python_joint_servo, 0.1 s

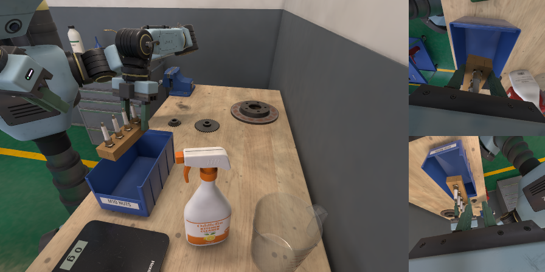R joints 130 1 -119 65 -8 83 95, 392 90 306, -41 41 -82, -72 -70 0, 24. L joints 126 70 -107 129 109 -79 5, 353 245 190, 17 -24 -95, 80 59 0, 49. Torso joints 274. Camera 866 133 489, -68 46 -57, 56 83 0
right.servo_j([2.267, 0.015, -2.071, 1.128, -0.132, 1.457, 1.654])
right.gripper.move(0.024)
left.servo_j([2.195, 1.215, -1.859, 2.243, 1.903, -1.372, 0.081])
left.gripper.move(0.049)
torso.move(0.274)

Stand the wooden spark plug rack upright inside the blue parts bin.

right.servo_j([2.266, 0.014, -2.071, 1.126, -0.132, 1.458, 1.653])
left.servo_j([2.186, 1.221, -1.966, 2.287, 1.779, -1.285, 0.241])
left.gripper.move(0.040)
